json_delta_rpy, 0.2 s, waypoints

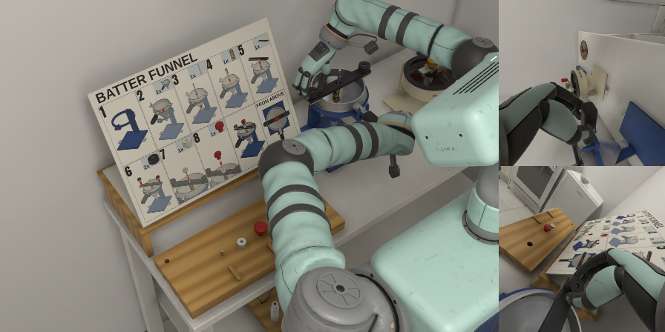R 599 -193 220, 0 1 -100, 7 100 1, 23, tips 13 21 104, 20 56 105, 5 56 105. L 445 -269 186, 71 0 -71, 0 100 0, 18, tips 12 -24 104, 18 -55 105, 3 -56 105. Base. Camera -239 541 1230, 55 -37 -75, -57 -82 -1

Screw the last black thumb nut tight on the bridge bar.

{"right": {"position": {"x": -0.2, "y": 0.1, "z": 1.1}, "rotation": {"roll": -0.5, "pitch": 0.0, "yaw": -19.0}, "grip": 0.25, "thumb": {"thumb_x": 0.0, "thumb_y": 4.0, "thumb_z": -1.0}, "index": {"index_x": -1.0, "index_y": 0.0, "index_z": 0.0}, "middle": {"middle_x": 0.0, "middle_y": -1.0, "middle_z": -1.0}}, "left": {"position": {"x": -0.1, "y": 0.1, "z": 0.4}, "rotation": {"roll": 0.1, "pitch": -0.1, "yaw": 0.0}, "grip": 0.05, "thumb": {"thumb_x": 1.8, "thumb_y": -23.7, "thumb_z": -9.6}, "index": {"index_x": -0.7, "index_y": 16.9, "index_z": -6.1}, "middle": {"middle_x": 0.1, "middle_y": 8.9, "middle_z": -3.8}}}
